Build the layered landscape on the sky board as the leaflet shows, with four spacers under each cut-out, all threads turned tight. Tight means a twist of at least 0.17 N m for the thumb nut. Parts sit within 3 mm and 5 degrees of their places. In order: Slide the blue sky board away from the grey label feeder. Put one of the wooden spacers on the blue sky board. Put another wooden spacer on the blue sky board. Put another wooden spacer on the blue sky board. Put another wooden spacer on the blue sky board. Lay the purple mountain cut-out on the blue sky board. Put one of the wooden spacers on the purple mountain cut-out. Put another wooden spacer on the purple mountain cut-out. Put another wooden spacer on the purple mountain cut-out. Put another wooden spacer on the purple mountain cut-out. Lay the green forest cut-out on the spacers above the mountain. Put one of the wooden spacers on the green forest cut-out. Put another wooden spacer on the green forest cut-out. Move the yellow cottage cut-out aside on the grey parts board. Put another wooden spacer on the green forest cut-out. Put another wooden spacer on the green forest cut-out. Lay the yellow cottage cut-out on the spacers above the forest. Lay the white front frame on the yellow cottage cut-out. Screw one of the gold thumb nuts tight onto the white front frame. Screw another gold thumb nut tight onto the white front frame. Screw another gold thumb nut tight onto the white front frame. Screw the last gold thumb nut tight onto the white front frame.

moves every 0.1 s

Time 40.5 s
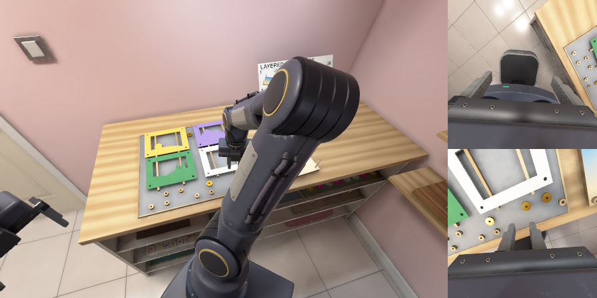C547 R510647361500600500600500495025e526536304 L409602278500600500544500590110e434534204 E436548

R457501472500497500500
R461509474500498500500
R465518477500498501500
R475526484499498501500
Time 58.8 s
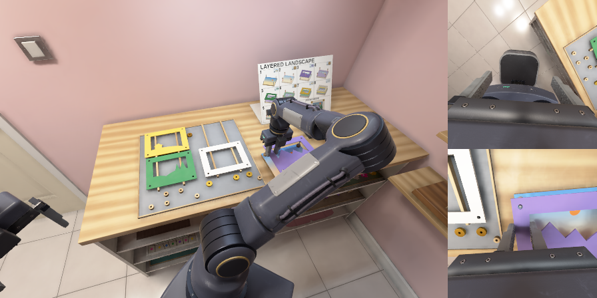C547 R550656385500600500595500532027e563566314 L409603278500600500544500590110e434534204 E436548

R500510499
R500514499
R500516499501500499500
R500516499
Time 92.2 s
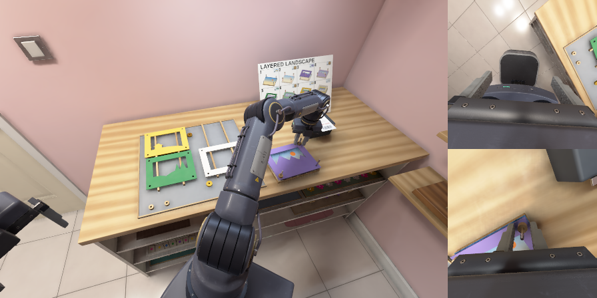C547 R588665408499600499599500488028e529587360 L409602278500600500544500590110e434534204 E436548

R500493499
R500485499
R500474499
R499465498
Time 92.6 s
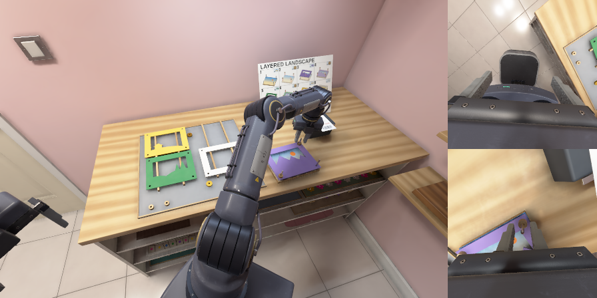C547 R588659408500600500599500488028e528584359 L409602278500600500544500590110e434534204 E436548

R489465493
R476471487500499500500
R464483481e463464490
R456493476500499500500e460464487
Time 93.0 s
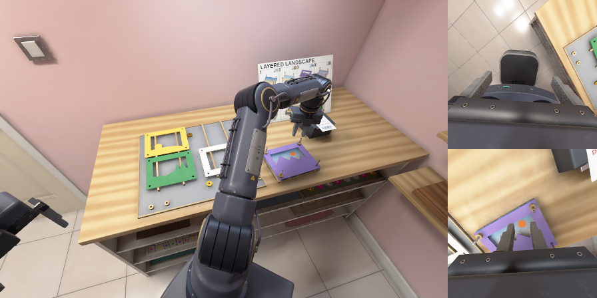C547 R578647403500600500599500489028e518571356 L409603278500600500544500590110e434534204 E436548

R452498474500499500500
R453499474500498500500
R452499474
R453499474499499500500
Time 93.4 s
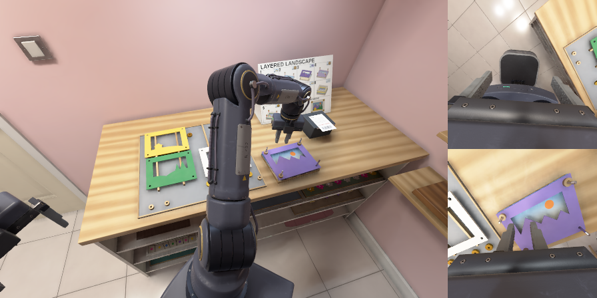C547 R557647392500600501600500491028e504555345 L409603278500600500544500590110e434534204 E436548

R454499475499499500500
R453499475
R452499474500498501500
R453499474e500478464
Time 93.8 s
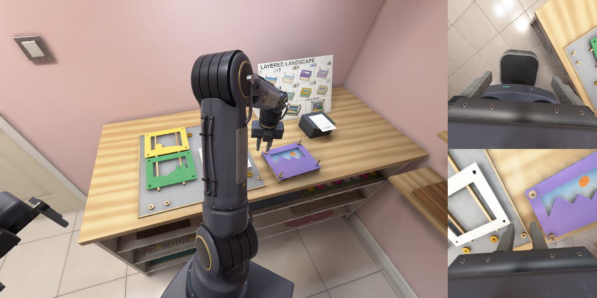C547 R537647382500600500600500493028e500542329 L409603278500600500544500590110e434534204 E436548

R454499475499499500500e506482465
R452500475499498500500e523484463
R452499475
R452498474e551495472
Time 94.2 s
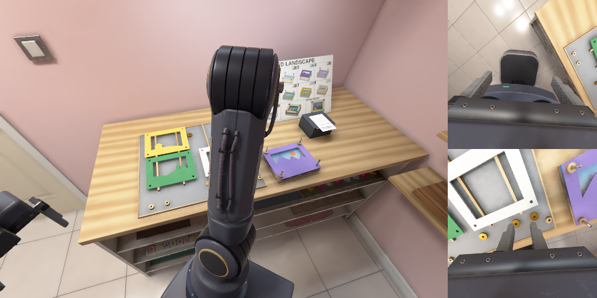C547 R516647372500600500600500495028e510536314 L409602278500600500544500590110e434534204 E436548

R452499474500499500500e542501482
R454499475500498500500
R453499475
R453498475500499501500
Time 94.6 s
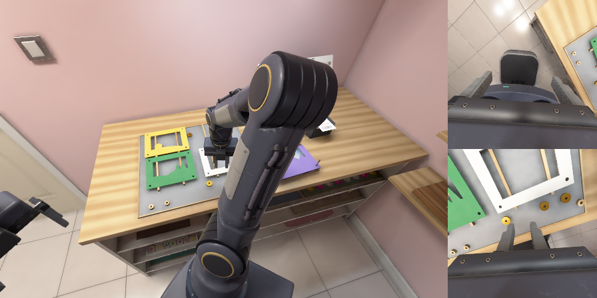C547 R495647361500600500600500497028e522536309 L409602278500600500544500590110e434534204 E436548

R453499475500499501500
R452499474
R453499474500499500500
R453499474499498500500
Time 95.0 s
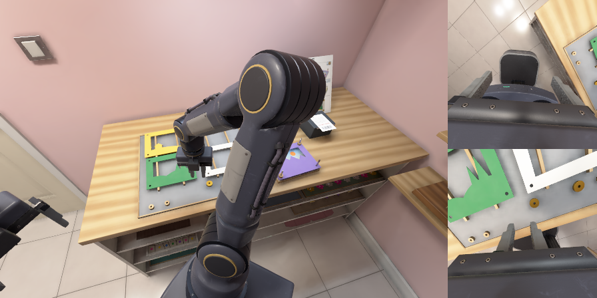C547 R477646352500600500600500498028e518536311 L409602278500600500544500590110e434534204 E436548

R453500474
R455503476500499501500
R458510478
R465519481500499501500
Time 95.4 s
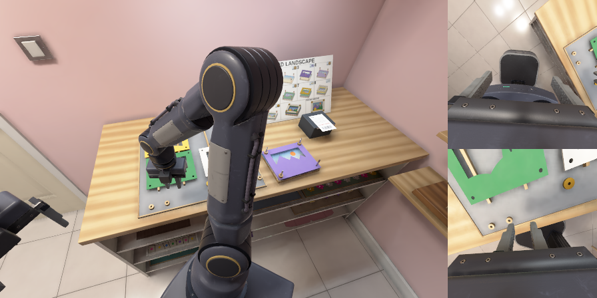C547 R455649341500600500600500501028e503535313 L409602278500600500544500590110e434534204 E436548

R476528486
R487531492e456506503
R494526497
R498517499
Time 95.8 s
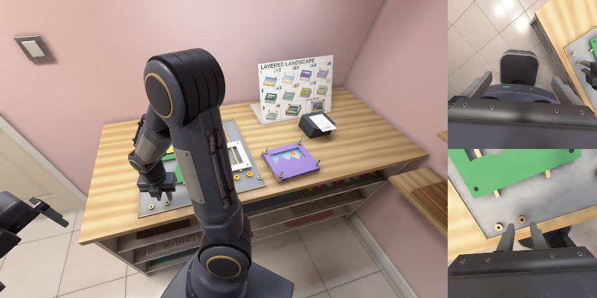C547 R447661337500600500600500501028e485537315 L409603278500600500544500590110e435534204 E436548

R501508499
hold
hold
hold
